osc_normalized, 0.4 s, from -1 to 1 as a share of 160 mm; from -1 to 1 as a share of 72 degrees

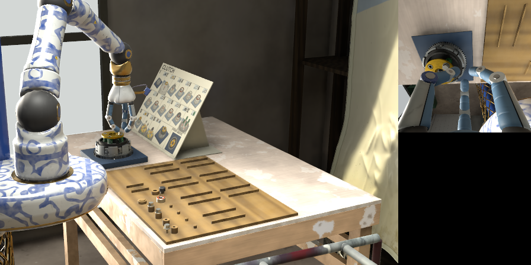R 308 412 131, 0 1 -100, -29 -96 -1, 21, tips 0 -19 147, 16 9 147, -16 9 147. Base. Camera 144 -1590 708, 20 94 -29, 98 -21 1

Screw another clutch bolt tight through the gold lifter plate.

[0.053, -0.511, -0.026, -0.003, 0.004, 0.179, 0.70, 0.000, 0.000, 0.000, 0.000, 0.000, 0.000, 0.000, 0.000, 0.000, 0.000, 0.000, 0.000]
